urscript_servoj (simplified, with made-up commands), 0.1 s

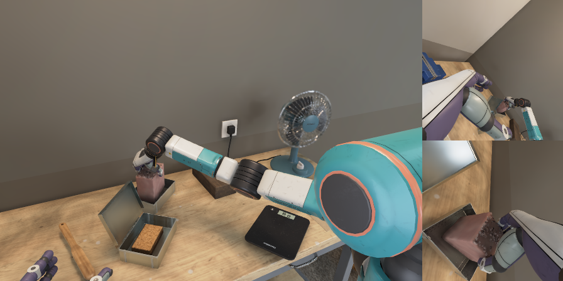R joints 74 31 -35 43 -155 69 165, 735 -465 121, -6 -48 -88, 99 5 -10, 64, tips 15 7 123, 22 86 123, 5 86 123, -12 86 120, -28 80 107. L joints 36 19 7 115 77 -75 69, 527 112 328, -4 -100 -3, -99 3 10, 93, tips 15 10 122, 21 -103 119, 4 -105 123, -13 -106 119, -28 -101 98. Torso joints 411. Camera 232 346 703, 28 -86 -43, -95 -32 3
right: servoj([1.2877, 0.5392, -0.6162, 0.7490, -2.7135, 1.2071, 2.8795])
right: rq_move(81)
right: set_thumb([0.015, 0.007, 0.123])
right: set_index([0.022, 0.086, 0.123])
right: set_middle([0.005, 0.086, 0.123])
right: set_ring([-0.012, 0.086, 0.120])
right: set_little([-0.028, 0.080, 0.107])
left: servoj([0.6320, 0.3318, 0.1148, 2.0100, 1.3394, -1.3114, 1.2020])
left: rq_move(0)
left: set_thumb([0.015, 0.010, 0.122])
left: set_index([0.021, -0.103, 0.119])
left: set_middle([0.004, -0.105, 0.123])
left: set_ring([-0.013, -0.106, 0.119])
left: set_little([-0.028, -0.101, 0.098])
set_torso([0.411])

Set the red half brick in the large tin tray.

right: servoj([1.2605, 0.5426, -0.6159, 0.7633, -2.7154, 1.1930, 2.8940])
right: rq_move(121)
right: set_thumb([0.012, 0.049, 0.111])
right: set_index([0.021, 0.060, 0.121])
right: set_middle([0.005, 0.070, 0.120])
right: set_ring([-0.012, 0.080, 0.120])
left: servoj([0.6283, 0.3329, 0.1191, 2.0145, 1.3427, -1.3121, 1.2019])
